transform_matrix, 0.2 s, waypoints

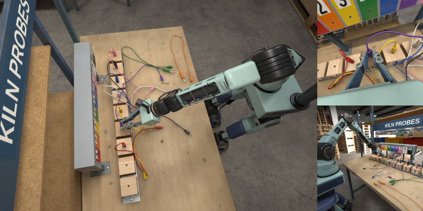R 734 101 126, 76 0 -64, 1 -100 0, 16. Base. Camera 664 421 1008, -10 -40 -91, -99 16 4
matrix: 0.644 0.006 0.765 0.734 0.006 -1.000 0.002 0.101 0.765 0.003 -0.644 0.126; gripper: 0.016
base: 0.000 0.000 0.000

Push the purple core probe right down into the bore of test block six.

matrix: 0.645 0.006 0.765 0.735 0.006 -1.000 0.002 0.101 0.765 0.003 -0.645 0.112; gripper: 0.000
